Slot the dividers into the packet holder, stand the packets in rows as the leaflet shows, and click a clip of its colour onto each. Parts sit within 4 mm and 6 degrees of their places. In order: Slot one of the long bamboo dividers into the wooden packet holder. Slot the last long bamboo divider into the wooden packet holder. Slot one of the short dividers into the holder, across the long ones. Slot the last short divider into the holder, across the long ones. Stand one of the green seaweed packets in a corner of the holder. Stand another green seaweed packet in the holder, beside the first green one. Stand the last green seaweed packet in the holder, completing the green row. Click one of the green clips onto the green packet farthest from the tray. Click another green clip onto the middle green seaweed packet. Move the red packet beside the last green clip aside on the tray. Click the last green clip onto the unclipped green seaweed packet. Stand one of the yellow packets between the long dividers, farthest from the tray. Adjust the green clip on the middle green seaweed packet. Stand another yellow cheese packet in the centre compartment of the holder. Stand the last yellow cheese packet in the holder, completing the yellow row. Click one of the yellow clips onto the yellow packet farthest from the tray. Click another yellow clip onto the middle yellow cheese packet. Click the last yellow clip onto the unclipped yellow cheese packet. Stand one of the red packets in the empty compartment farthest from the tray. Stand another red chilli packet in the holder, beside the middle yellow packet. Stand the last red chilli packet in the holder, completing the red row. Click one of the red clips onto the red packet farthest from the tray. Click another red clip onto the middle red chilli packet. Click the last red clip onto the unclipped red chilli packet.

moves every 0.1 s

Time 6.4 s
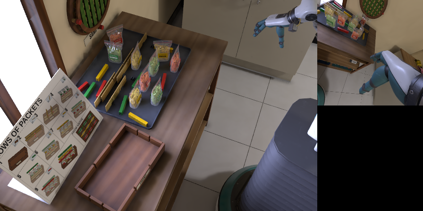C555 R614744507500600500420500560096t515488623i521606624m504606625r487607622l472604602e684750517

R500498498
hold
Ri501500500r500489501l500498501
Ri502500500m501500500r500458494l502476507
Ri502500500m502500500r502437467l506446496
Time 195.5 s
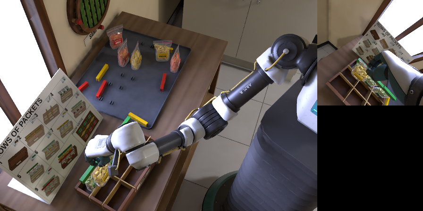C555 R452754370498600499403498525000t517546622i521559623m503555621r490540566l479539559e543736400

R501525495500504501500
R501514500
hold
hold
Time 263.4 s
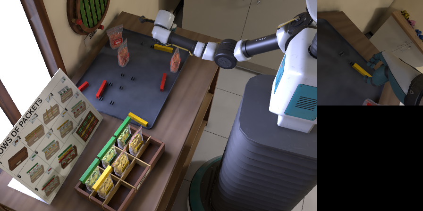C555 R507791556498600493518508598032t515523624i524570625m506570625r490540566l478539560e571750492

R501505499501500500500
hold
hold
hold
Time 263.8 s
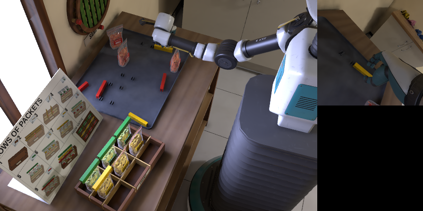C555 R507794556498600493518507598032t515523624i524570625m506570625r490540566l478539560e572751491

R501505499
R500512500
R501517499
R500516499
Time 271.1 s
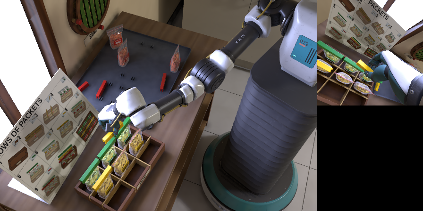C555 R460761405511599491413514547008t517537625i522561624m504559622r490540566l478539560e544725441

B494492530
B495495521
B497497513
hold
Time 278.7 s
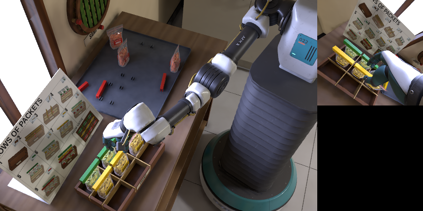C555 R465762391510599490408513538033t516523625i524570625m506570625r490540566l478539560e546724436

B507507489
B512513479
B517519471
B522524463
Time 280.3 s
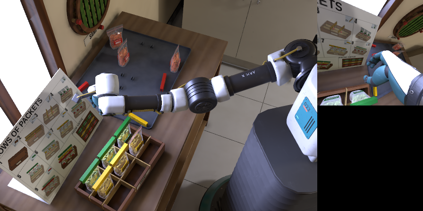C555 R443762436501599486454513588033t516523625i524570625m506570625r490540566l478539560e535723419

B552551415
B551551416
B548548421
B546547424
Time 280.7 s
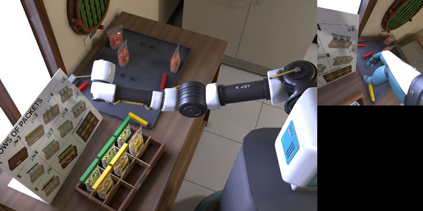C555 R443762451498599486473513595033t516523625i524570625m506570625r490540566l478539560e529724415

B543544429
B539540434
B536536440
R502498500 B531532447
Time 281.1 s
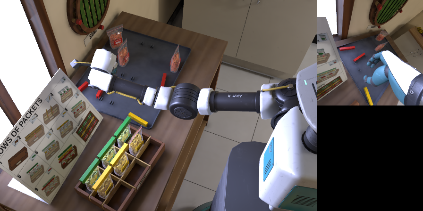C555 R446762466495599487494513599033t516523625i524570625m506570625r490540566l478539560e523724413

B526528455
B522524463
B517519471
B511513480
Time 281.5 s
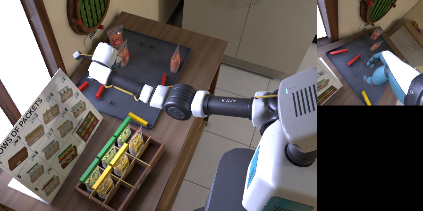C555 R448762473494599487504513599033t516523625i524570625m506570625r490540566l478539560e519724413

B506507489
hold
hold
hold
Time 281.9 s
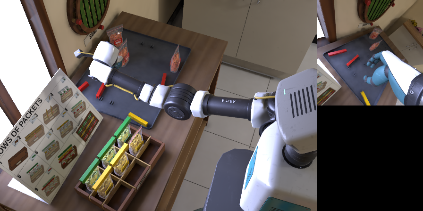C555 R450762475494599487505513599033t516523625i524570625m506570625r490540566l478539560e519724412

hold
hold
hold
hold
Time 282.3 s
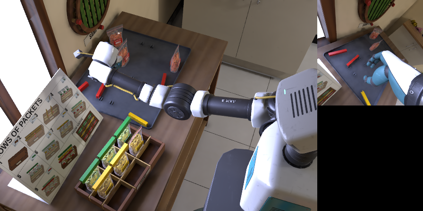C555 R449762474494599487505513599033t516523625i524570625m506570625r490540566l478539560e519724412

hold
R509505492498503498500
R516514485496507496500
R524524477494512494500
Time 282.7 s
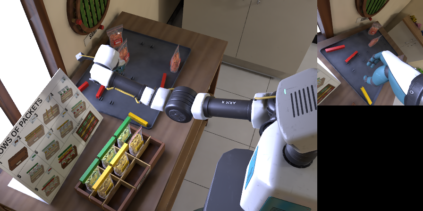C555 R453766471496599484512516598033t516523625i524570625m506570625r490540566l478539560e520727411

R529528473492514493500
R533532470490515493500
R534532470489516493500
R532533473490515494500
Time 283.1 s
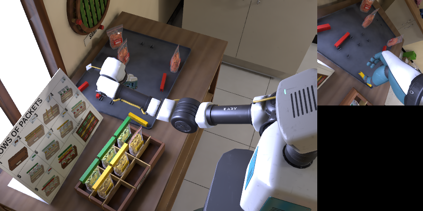C555 R466780459500596471534527590033t516523625i524570625m506570625r490540566l478539560e525738408

R528533476491513495500
R518532484494508496500
R508527492
R502516498
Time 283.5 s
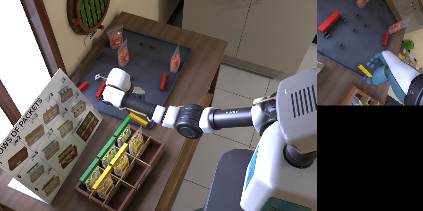C555 R472792453501594465544531584033t516523625i524570625m506570625r490540566l478539560e529744406

hold
hold
R501498499
hold
R501502498t500503500i500499500m500498500
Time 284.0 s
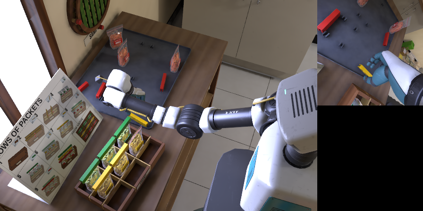C555 R472793454501594465544531584033t516523625i524570625m506570625r490540566l478539560e529745406

R501509497499500501500t500511497i499495499m500495498r500500499l501500498
R502515496t500505499i499498500m500498500r499500500l501500500
R502517497t501511497i499494499m500495498r500500498l500500498
R501517498t500499500i500500501m500500501r500500501l500500501
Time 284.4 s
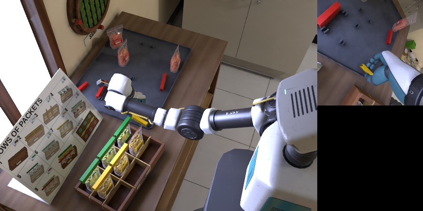C555 R472799453501593464544532584021t516531623i523567625m506566624r490540565l479539559e530746406

R500515499t500506499i500496499m500496499r500500498l500501498
R500511499t499493502i501502500m500502501r500500502l500500501
Ri501502500m500502501r500500501
hold
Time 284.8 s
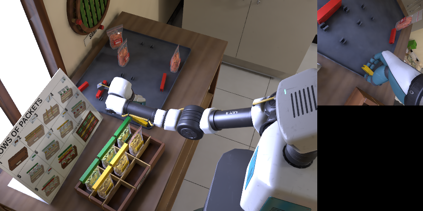C555 R472804453501593464544532584024t515528624i524567625m506567625r490540566l478539559e530746406

R501498499
hold
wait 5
Rt501514499i498494500m498491499
Rt502517498i497489497m498488495
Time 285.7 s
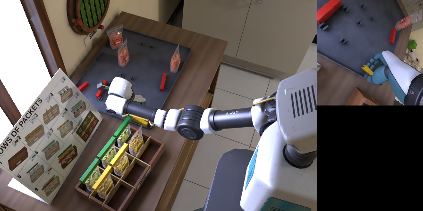C555 R472804453500593464544532584015t515533624i523564625m505562625r490540566l478539559e530746406

Rt502518498i498488497m499488495
Rt503519495i498487495m500488493
Rt503523492m500488493
Rt503527489i499488495
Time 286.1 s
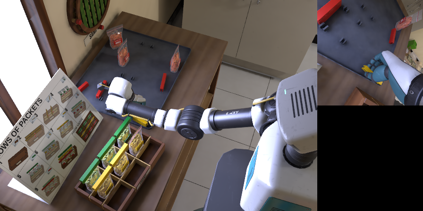C555 R472804453500593464544532584008t517536625i521561624m503558622r490540566l478539559e530746406

Rt502527489
Ri500487495m501489493
hold
hold
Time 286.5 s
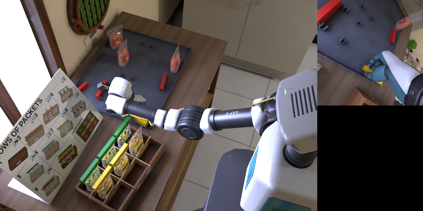C555 R472804453500593464544532584008t517536625i522561624m502558622r490540566l478539559e530746406

R501489499
R500478500
R500467503501498500500
R500460507501496499500
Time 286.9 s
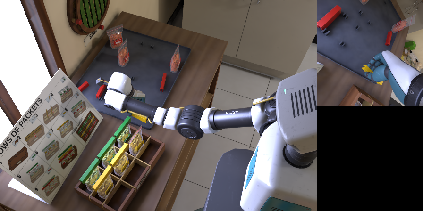C555 R472797453501593464543532584008t517536625i522561624m502558621r490540566l478539559e530745406

R500455515502491499500
R499453522503488499500
R499453525503486499500
R499453525503485499500
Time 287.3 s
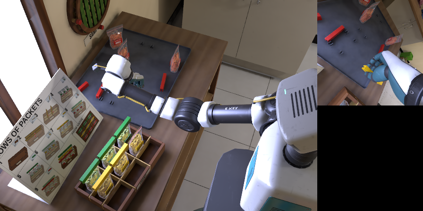C555 R472777463508595468528528592008t517536625i522561624m502558621r490540566l478539559e528740411

R499455524503486499500
R499459521503487500500
R500466517503490500500
R500473512502492500500
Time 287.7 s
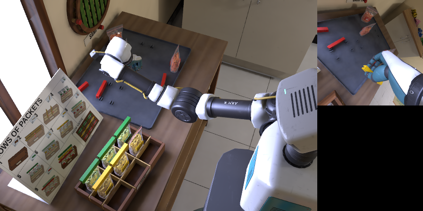C555 R472762472513596474512525596008t517536625i522561624m502558621r490540566l478539559e526734416

R500484506
hold
R501498499501500500500
hold
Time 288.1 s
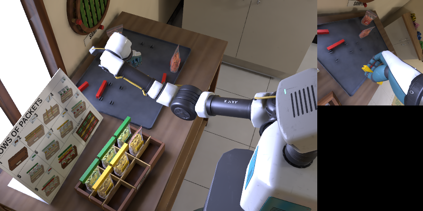C555 R472760473514596475510524597008t517536625i522561624m502558621r490540566l478539559e525732417

hold
B499499501
B498497504
B495495509
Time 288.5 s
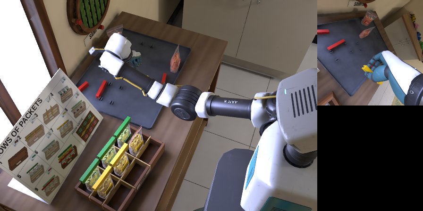C555 R471760473514596475509524597008t517536625i522561624m502558621r490540566l478539559e525732417

B493492513
B490488518
B487485523
B485482527
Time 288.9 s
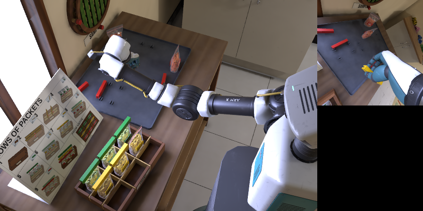C555 R470760470516596476504524597008t517536625i522561624m502558621r490540566l478539559e527732417

B483479531
B481477536
B478474540
B477472543
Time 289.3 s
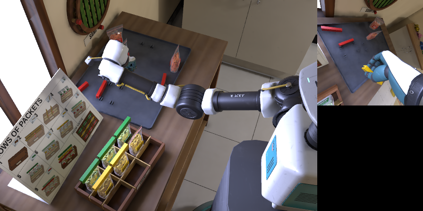C555 R467760465518596478494524597008t517536625i522561624m502558621r490540566l478539559e529732418

B475469546
B473467549
B471465553
B471463555
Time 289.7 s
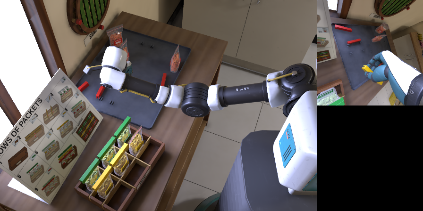C555 R465760457521596481480524595008t517536625i522561624m502558621r490540566l478539559e533732420

B469461558
B469461559
B467459562
B467458563
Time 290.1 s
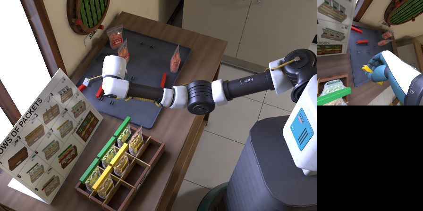C555 R463760448524596485464524590008t517536625i522561624m502558621r490540566l478539559e536732423

B467457563
B466457564
B466457564
B466457564
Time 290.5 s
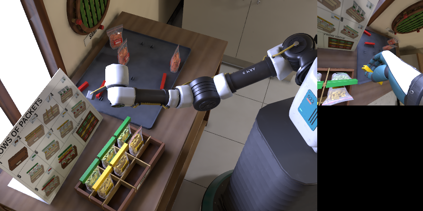C555 R463760440526596489450524583008t517536625i522561624m502558621r490540566l478539559e540732427

B467457564
B467459562
B468459561
B468460560
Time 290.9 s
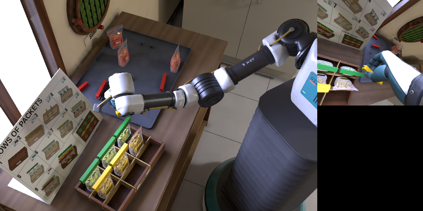C555 R465760428528596494434524571008t517536625i522561624m502558621r490540566l478539559e543732431

B469461558
B470463555
B472464553
B473466551
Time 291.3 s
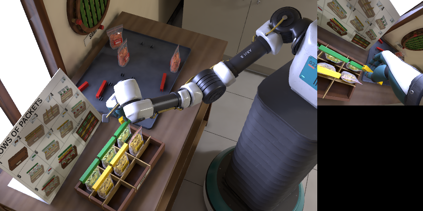C555 R468760421529596499424524560008t517536625i522561624m502558621r490540566l478539559e544732435

B475469548
B476471544
B478474540
R502498500 B480477536
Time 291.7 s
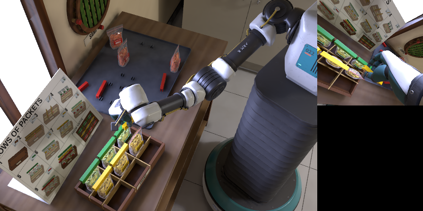C555 R471760415529596502417524550008t517536625i522561624m502558621r490540566l478539559e545732438

B483479532
B485481528
B487485523
B489488519
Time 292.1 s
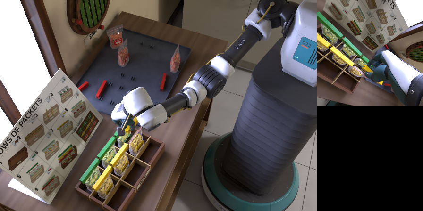C555 R474760411528596504413524544008t517536625i522561624m502558621r490540566l478539559e546732441

B492491514
B495494510
hold
hold
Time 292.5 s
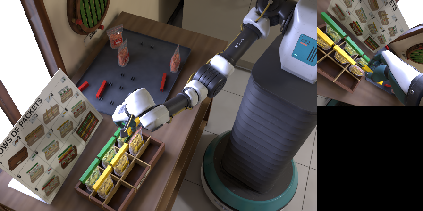C555 R475760410528596505412524542008t517536625i522561624m502558621r490540566l478539559e546732441

hold
hold
hold
R500498496500498500500
